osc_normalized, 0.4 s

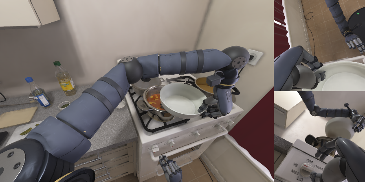R 383 48 821, 50 86 1, 1 -2 100, 35, tips 15 22 125, 23 72 125, 6 72 125, -10 40 66, -21 39 60. L 518 -28 1135, 17 43 -89, 31 83 46, 0, tips 15 -42 124, 22 -53 126, 5 -53 125, -12 -45 120, -28 -51 109. Base. Head 32 38. Camera 124 48 1473, 67 42 -62, 53 -85 0

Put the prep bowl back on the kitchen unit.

[0.000, 0.000, 0.000, 0.000, 0.000, 0.000, 0.27, 0.000, 0.000, 0.000, 0.000, 0.000, 0.000, 0.000, 0.000, 0.000, 0.000, 0.000, 0.000, 0.000, 0.000, 0.000, -0.283, 0.516, -0.011, -0.016, -0.001, 0.038, 1.00, 0.000, 0.000, 0.000, 0.000, 0.000, 0.000, 0.000, 0.000, 0.000, 0.000, 0.000, 0.000, 0.000, 0.000, 0.000, 0.000, 0.000, 0.000, 0.000, 0.000]
